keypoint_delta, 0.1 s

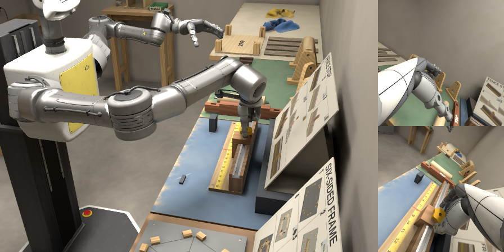R 169 631 1098, 0 100 0, 27 0 96, 29, tips 13 19 134, 16 82 136, 7 47 80, -11 43 71. L 72 485 1604, 54 38 -75, -84 22 -49, 104, tips 9 10 133, 25 -112 135, 6 -113 135, -11 -113 131. Base. Camera 750, -1 49 87, 100 2 0

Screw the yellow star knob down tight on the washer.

R501500500502500504499500495t501504500i500495499m500500500r500500499 L500500500500500500500500500 B500500500
